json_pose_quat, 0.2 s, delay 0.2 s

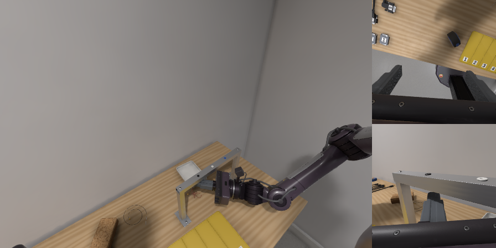R 508 -114 140, 84 53 6, 54 -84 0, 0. L 423 320 344, 0 0 -100, 0 -100 0, 110. Base. Camera 245 194 671, 59 -60 -55, -73 -68 -4
{"right": {"position": [0.508, -0.114, 0.140], "rotation": [0.204, -0.660, -0.191, -0.697], "gripper": 0.000}, "left": {"position": [0.423, 0.320, 0.344], "rotation": [0.001, 1.000, 0.000, -0.001], "gripper": 0.110}, "base": [0.000, 0.000, 0.000]}

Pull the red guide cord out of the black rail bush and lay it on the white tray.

{"right": {"position": [0.508, -0.113, 0.138], "rotation": [0.204, -0.663, -0.192, -0.694]}, "left": {"position": [0.424, 0.320, 0.344]}}
